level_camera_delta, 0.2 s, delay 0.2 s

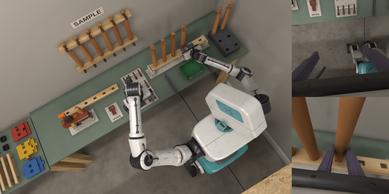R 100 1478 890, -41 57 71, 87 0 50, 31. L -158 1146 336, 0 100 0, 85 0 53, 128. Base. Camera 1631, -11 94 32, 99 12 0

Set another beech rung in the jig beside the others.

R500520500500500500469 L500500500 B500500500
